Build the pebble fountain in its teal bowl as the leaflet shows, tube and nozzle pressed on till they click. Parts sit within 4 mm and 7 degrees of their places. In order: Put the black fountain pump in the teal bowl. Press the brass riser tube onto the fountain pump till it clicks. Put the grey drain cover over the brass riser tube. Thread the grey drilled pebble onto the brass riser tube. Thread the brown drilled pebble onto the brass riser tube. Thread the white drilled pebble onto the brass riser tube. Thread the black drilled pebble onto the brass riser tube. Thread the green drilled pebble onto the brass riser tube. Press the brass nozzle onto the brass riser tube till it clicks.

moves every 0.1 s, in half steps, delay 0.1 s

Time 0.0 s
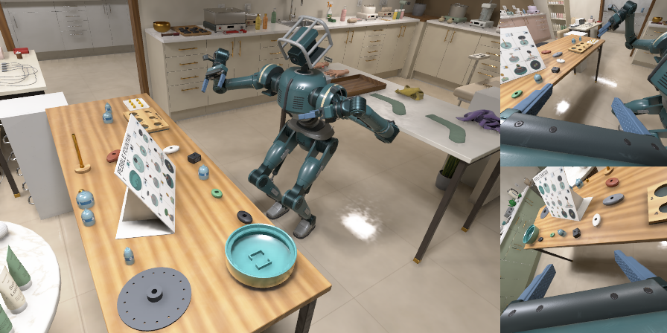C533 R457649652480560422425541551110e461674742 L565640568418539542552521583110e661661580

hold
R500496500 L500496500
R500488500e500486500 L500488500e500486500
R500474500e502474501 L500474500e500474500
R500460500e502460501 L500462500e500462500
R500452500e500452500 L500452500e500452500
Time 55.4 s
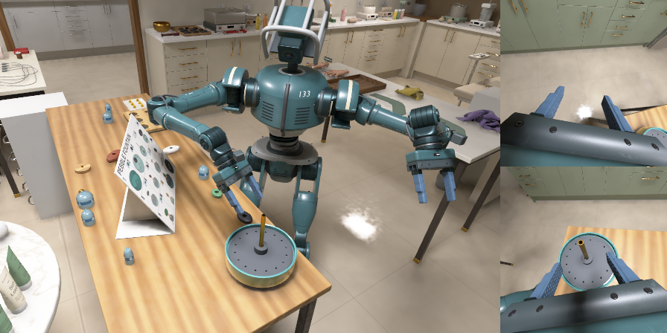C533 R510648434554574461441500419082e430614511 L628626413512574434402500481070e665623498

R492400502500490500500
R493422503500494500500
R496448502500496500500
R500474500
hold
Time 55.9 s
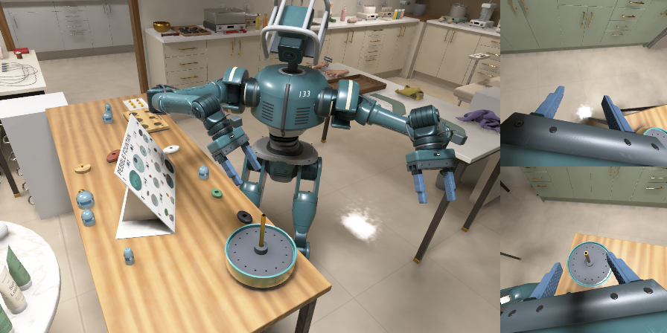C533 R508628434556574464447500415082e432607510 L628626413512574434402500481070e665623498

hold
R498500499
hold
B499498498
B497495494
B494491489
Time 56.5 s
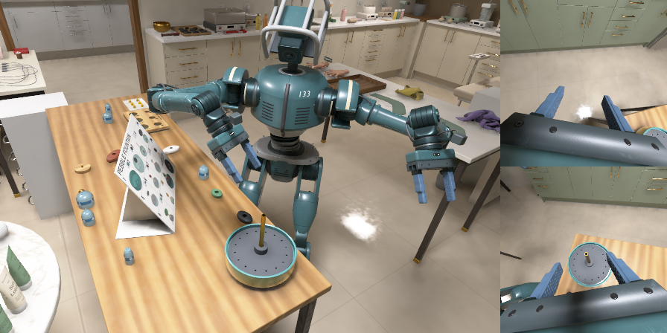C533 R507627434556574464446500416082e431607511 L627627413512574434402500482070e663623497

B492487484
B490484480
B488481475
B485477471
B483474468
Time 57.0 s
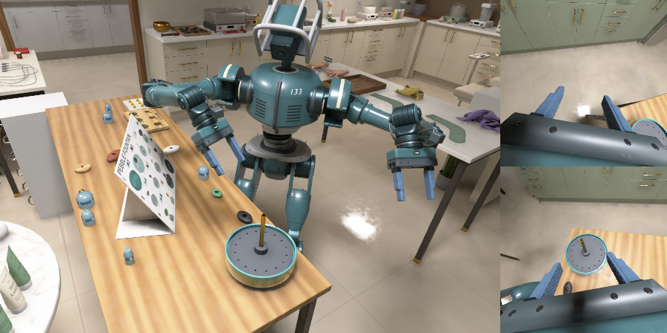C533 R491628444554574460441500420082e420607528 L609627414507574433401500489070e650623496

B481472465
B480470462
B479467459
B477465456
B476464454
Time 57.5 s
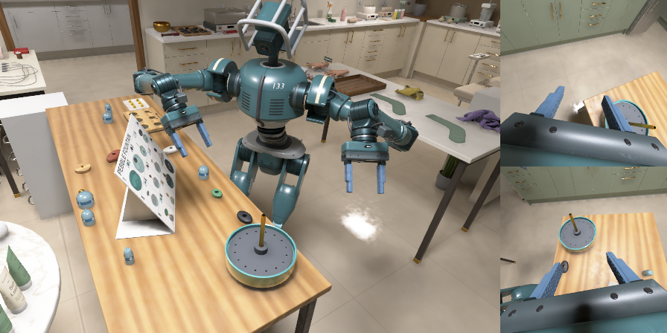C533 R463627467548574453430500429082e403607561 L575626421498574433400500503070e626623496

B475463453
B475462452
B474462451
B474462450
B474461451
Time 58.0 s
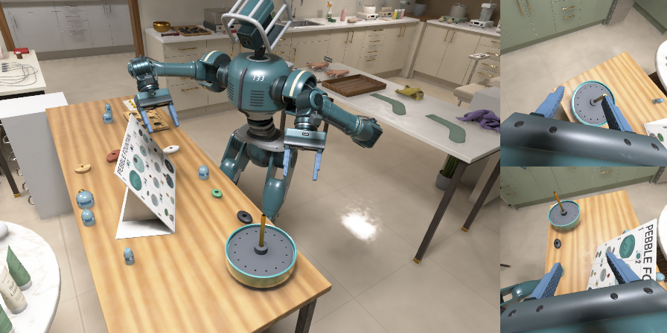C533 R431628501539574445418500442082e389607605 L534626436486574434402500520070e597623501

B474461451
B475463453
B476464454
B477466456
B478467458
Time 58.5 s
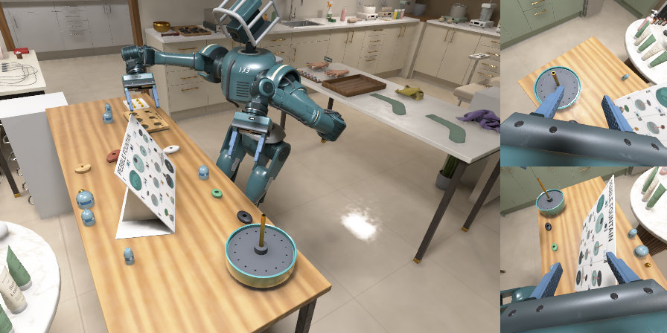C533 R406627540528574439410500457082e383607649 L496626458475574438407500537070e570623511

B480469461
B482472465
B484475468
B485478472
B487480475
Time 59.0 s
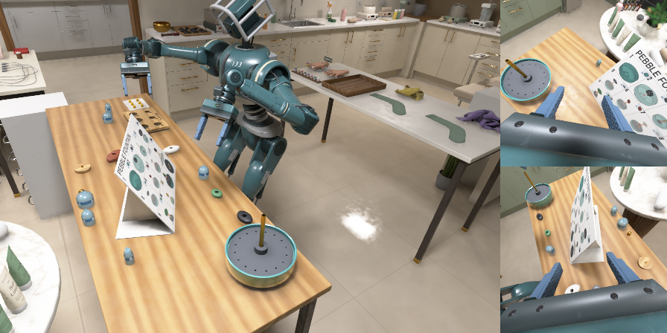C533 R393627570521574436405500469082e383607677 L472626478468574441412500548070e554623519

B490483479
B492487484
B494491489
B497495494
hold
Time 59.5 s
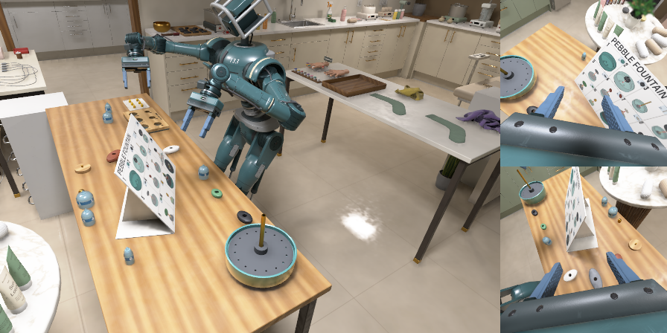C533 R387627588516574435403500475082e384607695 L459626490464574443416500554070e544623526

hold
hold
hold
hold
hold
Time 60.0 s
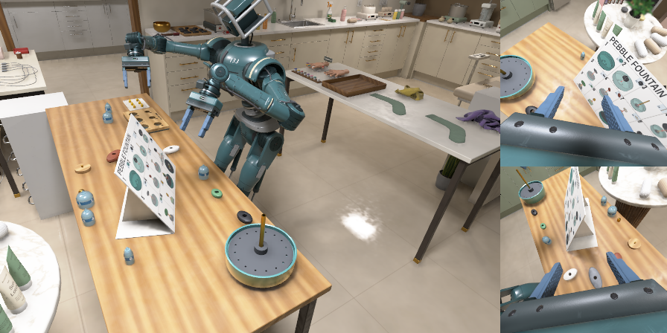C533 R387627588516574435403500476082e384607696 L459626491463574444416500555070e544623526

hold
R499522502500498500500
R497550505500496500500
R494580506500494500500
R491598506500494500500
R492608509500494500500
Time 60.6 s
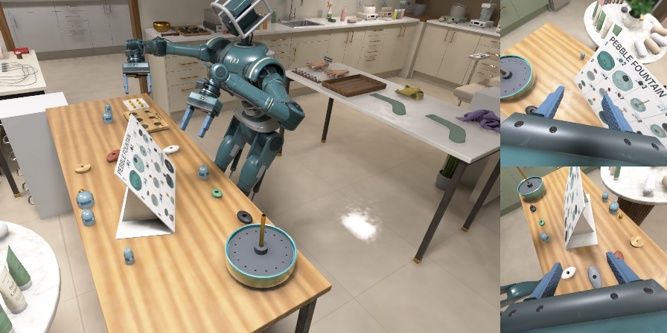C533 R386639589518574436404500473082e384615698 L459626491463574444416500555070e544623526

R492610509500492500500
R492610509500492500500
R490610508500492500500
R492610509500492500500
R493608507500492500500e508544498
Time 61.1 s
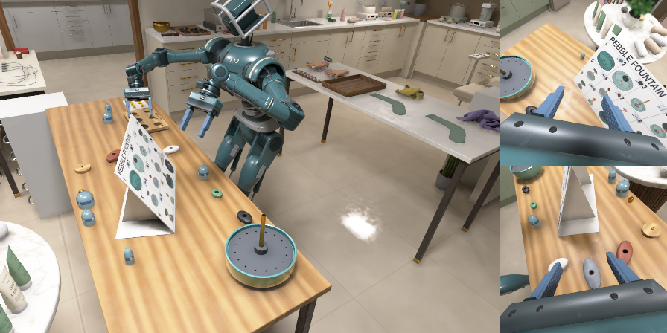C533 R384666591522574437406500467082e385626700 L459626491463574444416500555070e544623526

R493604507500494500500
R493594507500494500500
R494574506
R495548504500498500500
R499522502
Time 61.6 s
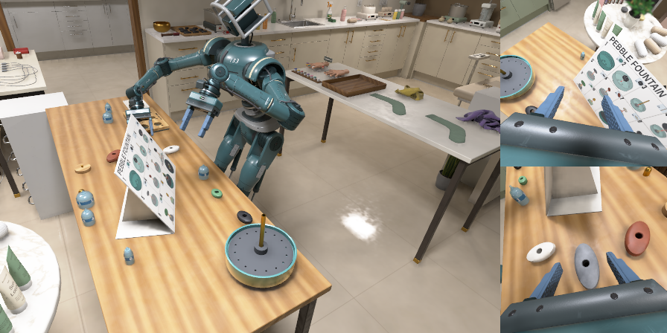C533 R382691593526574438408500461082e387638699 L459626491463574444416500555070e544623526

hold
R500500500
hold
R501502498
R503510492502498501500
R507522486502496501500
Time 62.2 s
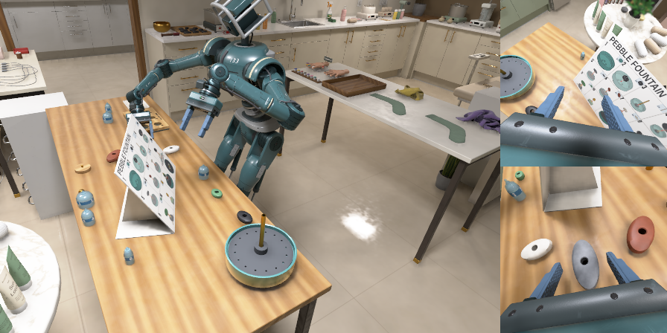C533 R383695593527574439408500460082e388639697 L459626491463574444416500555070e544623526

R508534484
R508540488500498500500
R504536493
R502526497
R501514498
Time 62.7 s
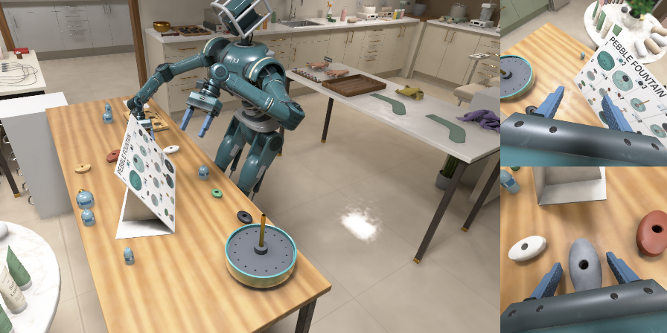C533 R384703590528575439409500458082e389643694 L459626491463574444416500555070e544623526

R500506500
hold
R499500502500500500460
R500500500500500500460
R500500500500500500460
R500500500500500500460
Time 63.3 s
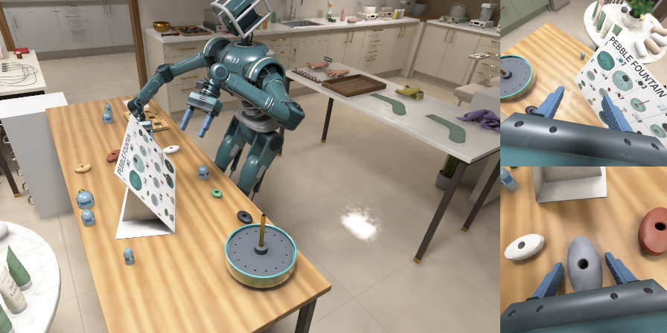C533 R384704590528575439409500458068e390644693 L459626491463574444416500555070e544623526

R500500500500500500460
R500500500500500500490
R500500500500500500490
R500500500500500500490
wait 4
R500476500
R502452497
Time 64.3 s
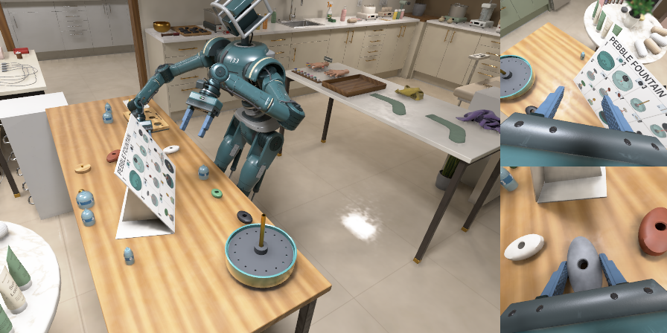C533 R384704590528575440409500458057e390644693 L459626491463574444416500555070e544623526

R508428488
R517420482500498500500
R528412468
R539408456498498499500
R545406450498496499500
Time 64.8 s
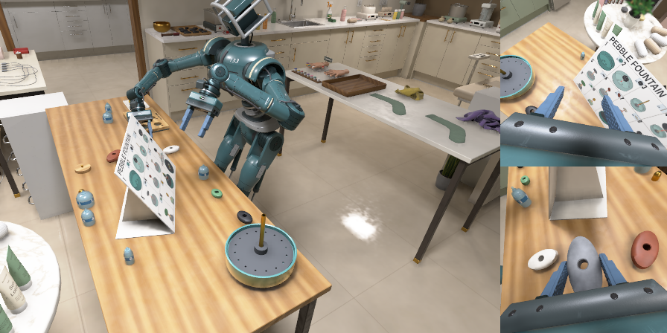C533 R388685585528575440409500458057e387634691 L459626491463574444416500555070e544623526

R543406452e493450460
R545406450500498500500
R545408450500498500500
R547410447500496500500
R548414445
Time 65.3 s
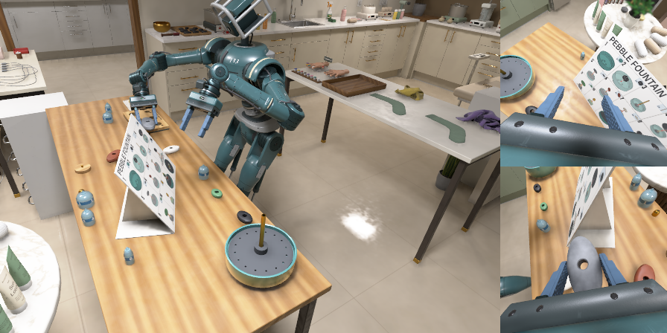C533 R400661572529575441410500455057e386622678 L459626491463574444416500555070e544624526

R554418440498496499500
R556426436
R558440433498496499500
R557456435
R547474447500498500500
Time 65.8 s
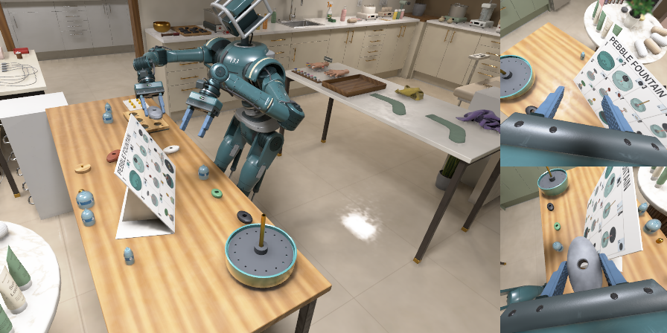C533 R413643557531575441412500453057e391613663 L459626491463574444416500555070e544624526

R531488463
R514498483
hold
hold
hold
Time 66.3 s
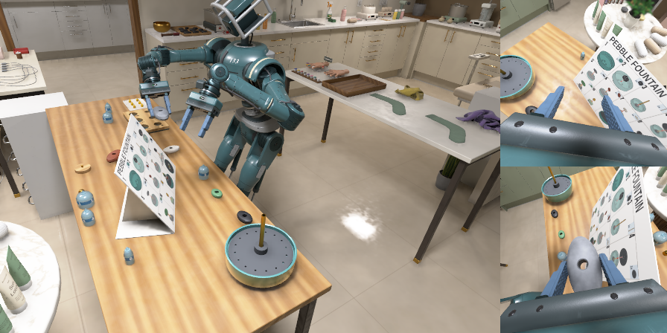C533 R420640548532575442412500452057e396611654 L459626491463574444416500555070e544624526

hold
B501502502
B503505504
B505509507
B506513510
B508516513
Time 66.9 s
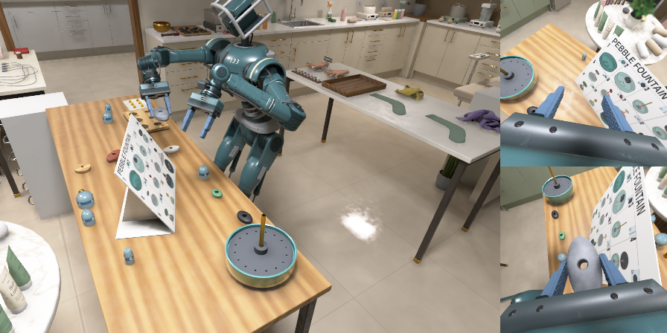C533 R421640546533575442413500451057e396611651 L461626488464574443416500554070e545624524

B509520516
B511523519
B513526522
B514528524
R500498500 B515531525
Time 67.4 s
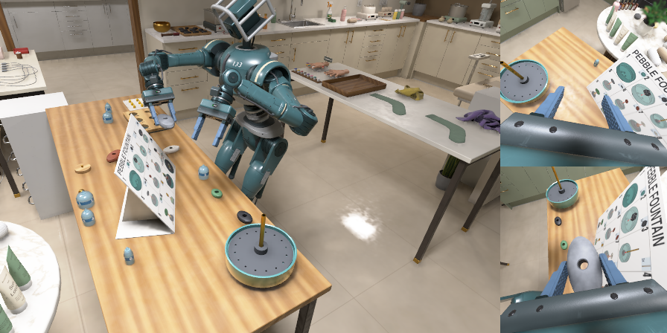C533 R431640526537575444417500445057e400611627 L475626472468574441412500548070e558624513

B516534527
B517536529
B518537531
B518538531
B518540532
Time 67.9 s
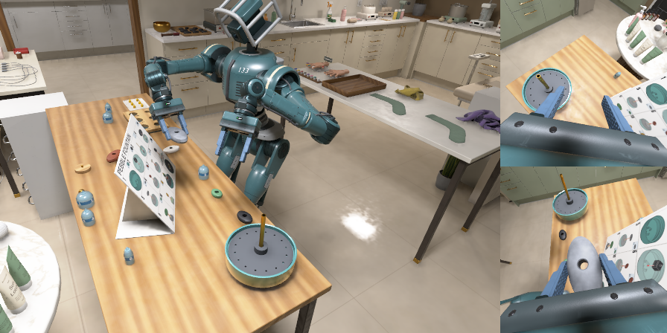C533 R449640499542575449423500436057e407611595 L498626449474574438408500538070e577624499

B519541533
B519541534
B519540533
B519540532
B519539532
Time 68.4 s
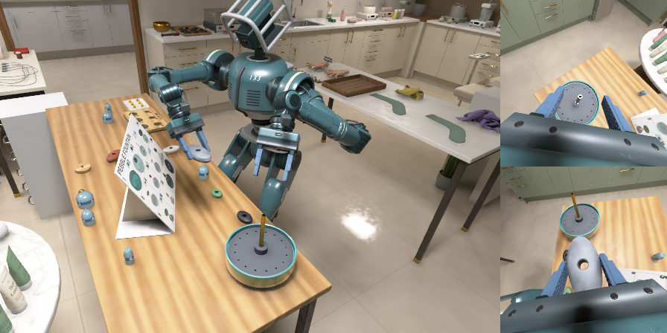C533 R473640470548575454431500428057e419611561 L528626427482574435404500527070e600624485

B518538531
B517537530
B517535528
B516533527
B515530525
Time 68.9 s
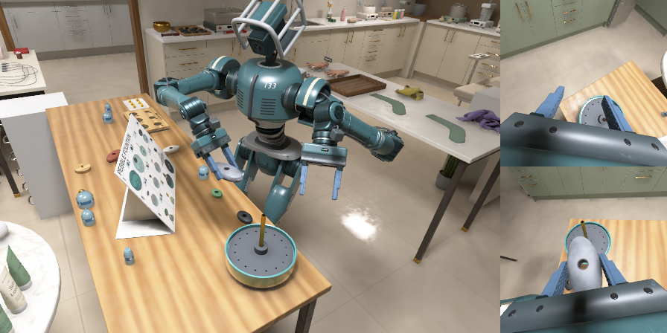C533 R495640449552575459439500421057e431611536 L554626411489574434401500517070e618624478

B513527523
B512525520
B510522518
B509518515
B507514512
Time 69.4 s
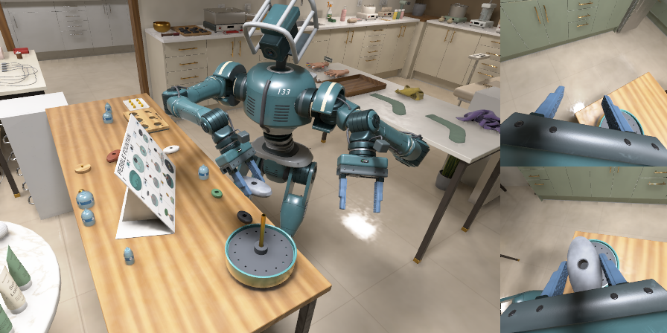C533 R516640432556575464446500416057e445611513 L578627400494574433400500508070e637624471

B506511509
B504508507
hold
hold
hold
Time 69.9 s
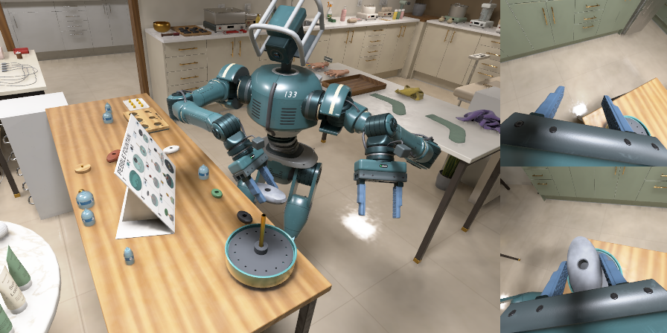C533 R522640427557575466448500415057e449611507 L585627397496574433400500505070e641624470

hold
hold
hold
hold
R498512499
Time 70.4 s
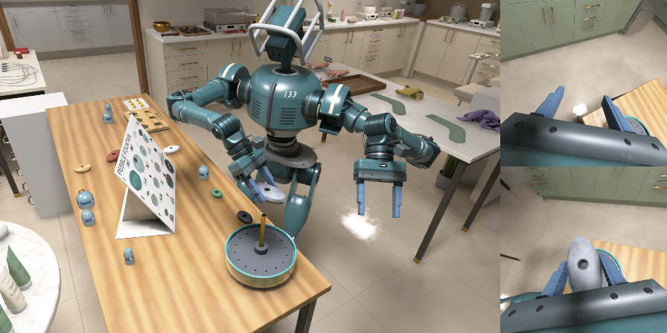C533 R522640428557575465448500415057e449611508 L585626397496574433400500505070e641624470

R495526497
R494542494
R493546493500502500500
R493540496
R495526497
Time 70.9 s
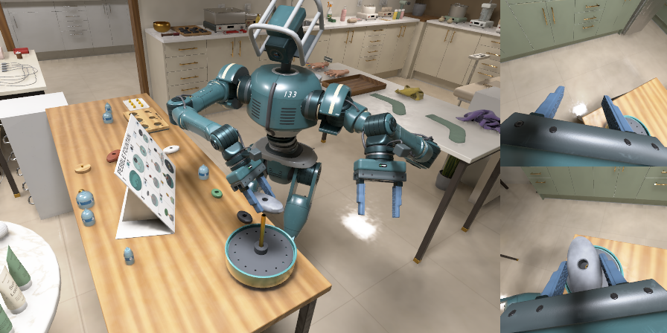C533 R521650426557575465447500415057e448616508 L585626397496574433400500505070e641624470

R498512499
hold
hold
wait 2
R501506498498500499500
R503516495
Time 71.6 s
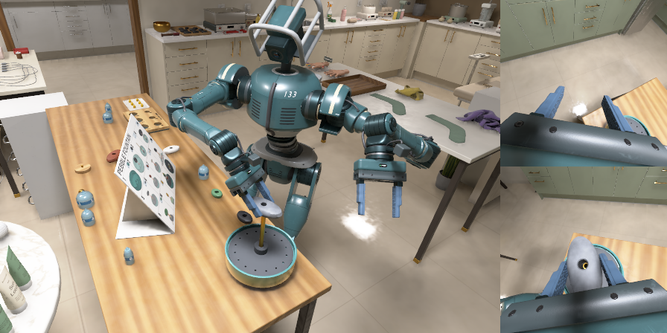C533 R521652426557574465447500415057e448618508 L585626397496574433400500505070e641624470

R502522497
R501524498499502502500
R500534500
R500546500
R498562499
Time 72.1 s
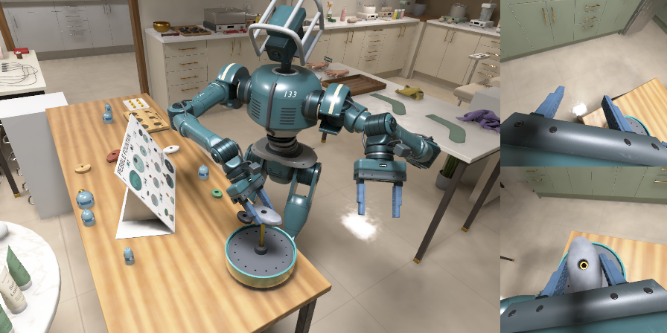C533 R521660425556575464447499415057e449620508 L585626397496574433400500505070e641624470

R498574499
R500578500
R500574500
R497562501
R497548501
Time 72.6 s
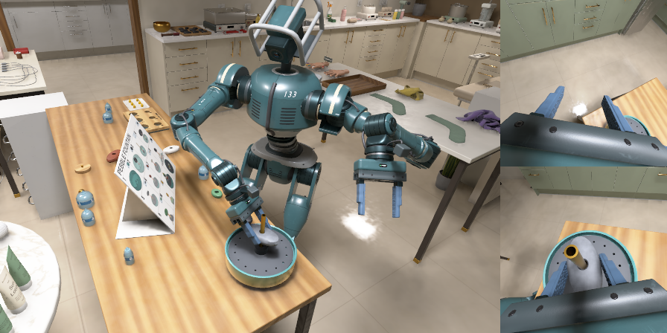C533 R521680425556575464447499415057e451632509 L585626397496574433400500505070e641624470

R500532500
R500522500
R500510500
R500504500500500500517
hold
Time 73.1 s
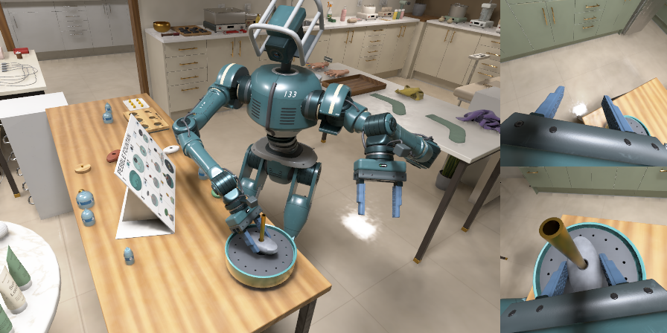C533 R521686425556575464447499415060e452635509 L585626397496574433400500505070e641624470

hold
hold
hold
hold
R485484509
R468466520
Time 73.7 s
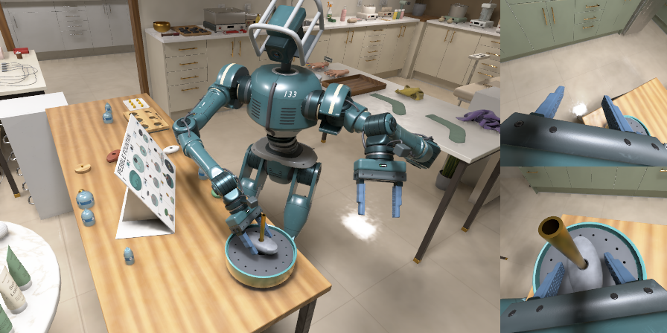C533 R521686426556575464447499415074e452635509 L585626397496574433400500505070e641624470

R453452531500502500500
R446446541500506500500
R439444549500512500500
R436446558501520498500
R433448566501526498500
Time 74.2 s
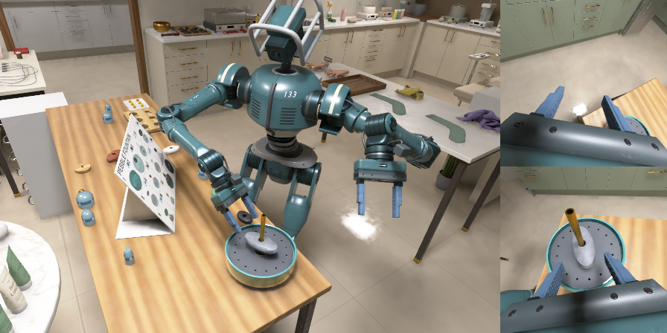C533 R507673436553575460441499419074e436628517 L585626397496574433400500506070e641624470

R432446570501528498500
R431448572500528500500
R431448572500530500500e441456583
R429448571501530498500
R429446571503530499500
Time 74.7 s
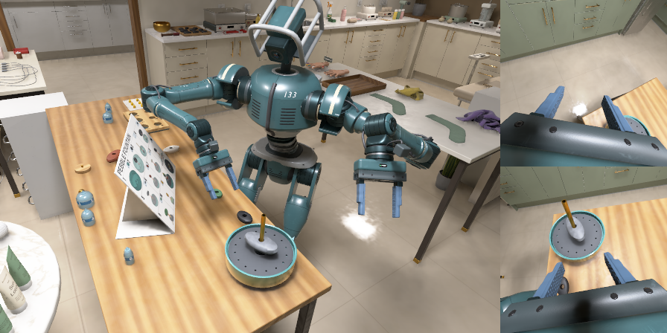C533 R487657456540574446420499440074e415616542 L585626397496574433400500506070e640624470

R429446571503528499500
R429448571500528500500
R433452569500528500500
R438454562501526498500
R452464547503520499500e490484566
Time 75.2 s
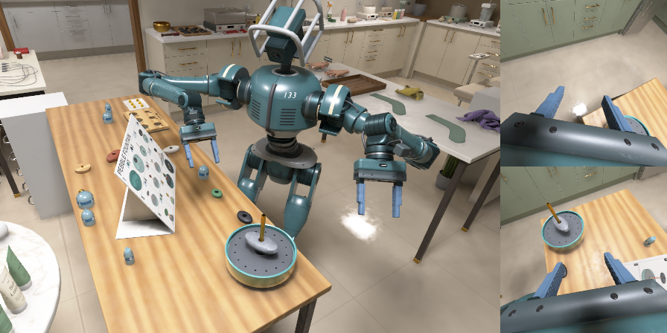C533 R471644473527574438409500460074e409612562 L585626397496574433400500506070e640624470

R466476533502514501500e495484547
R483488515e500494519
Re498504506
hold
R500502500
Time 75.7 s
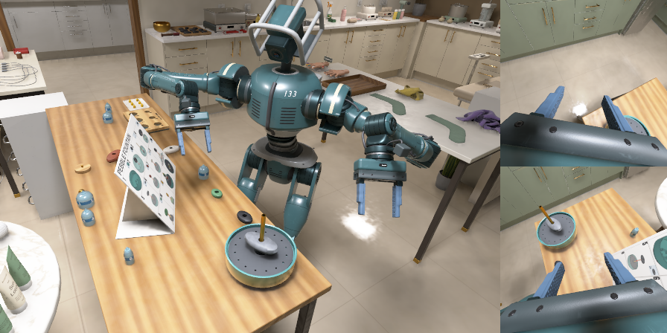C533 R465640478522574436405500467074e407609572 L585626397496574433400500505070e641623470

hold
B499498499
B499496496
B498493493
B497490491
B495487489
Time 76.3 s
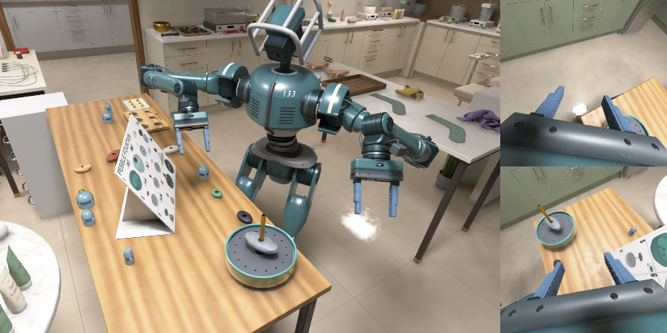C533 R462640481521574436405500469074e405609576 L581626398495574433400500507070e637623470

B494485486
B493483483
B493480481
B492477479
B491475477
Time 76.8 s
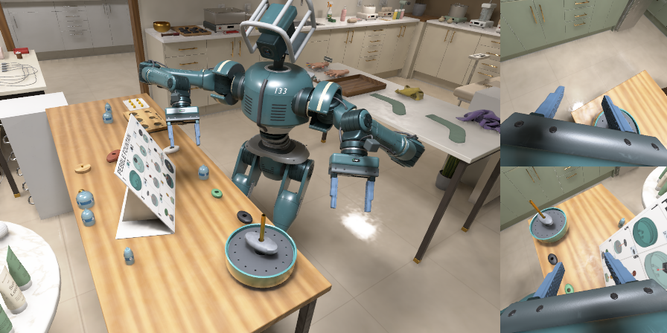C533 R453640491517574435404500474074e401609588 L567626402492574433401500512070e627623472

B490473474
B489471472
B488468471
B487467469
B487465467
